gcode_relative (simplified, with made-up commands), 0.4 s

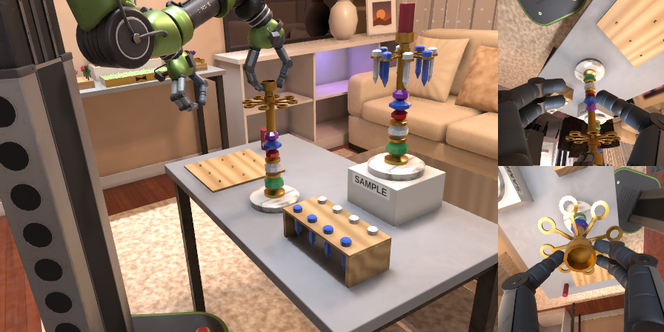R 406 145 327, -2 -1 -100, -95 -32 2, 39, tips 0 -30 145, 12 26 147, -12 26 146. L 219 181 268, 31 -14 -94, 42 91 0, 36, tips 0 27 129, 12 -26 131, -12 -26 131. Base. Camera 379 -888 538, -3 92 -39, 100 1 -7

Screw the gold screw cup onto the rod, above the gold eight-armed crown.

T1 G91 G1 X0.8 Y-0.2 Z0.2 A-0.2 B0.1 C3.1 S20.9
T1 M100 (thumb) 0.0 3.4 -2.1
T1 M100 (index) 0.0 -2.2 -1.5
T1 M100 (middle) 0.0 -1.2 -1.7
T2 G91 G1 X-0.3 Y0.3 Z0.0 A0.0 B0.0 C0.0 S36.5
